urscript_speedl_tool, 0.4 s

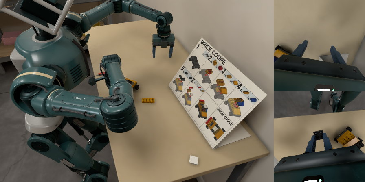R -98 697 673, 1 100 0, -41 0 91, 24. L 133 689 1017, 1 100 1, 100 -1 2, 78. Base. Camera 1661, -1 69 73, 100 1 0

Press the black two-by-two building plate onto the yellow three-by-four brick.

speedl(in_tool([-0.009, -0.009, -0.039, -0.01, 0.00, -0.83]), a=5) # right
rq_move(218) # right
speedl(in_tool([0.000, 0.000, 0.000, 0.00, 0.00, 0.00]), a=5) # left
rq_move(75) # left
set_base([0.000, 0.000, 0.000])
